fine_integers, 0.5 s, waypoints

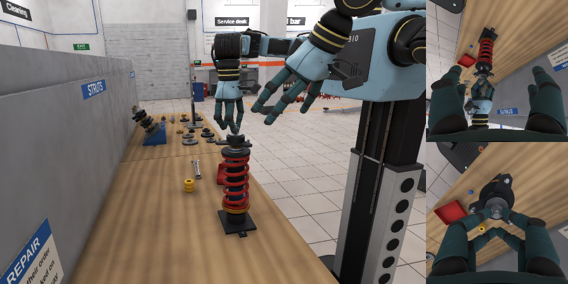R 501 24 1082, 0 0 -100, 65 76 0, 12, tips 19 -15 130, 19 14 130, -19 4 127, -19 -6 127. L 448 235 1171, 26 -46 -85, 86 50 0, 112, tips 19 66 131, 19 -66 131, -19 -66 131, -19 66 131. Base. Camera 696 687 1264, -20 -93 -31, -97 22 -3
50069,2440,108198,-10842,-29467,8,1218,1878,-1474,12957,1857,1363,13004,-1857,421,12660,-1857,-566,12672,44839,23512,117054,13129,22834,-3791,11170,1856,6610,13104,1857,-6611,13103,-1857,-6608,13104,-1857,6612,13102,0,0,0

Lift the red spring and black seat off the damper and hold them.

50400,4400,108252,7346,-30504,31,0,1879,650,11953,1957,-1911,11014,-1857,-1774,11260,-1857,1636,11271,44819,23475,117096,13130,22831,-3787,11170,1856,6610,13104,1857,-6611,13102,-1857,-6610,13103,-1857,6613,13102,3,-4,1
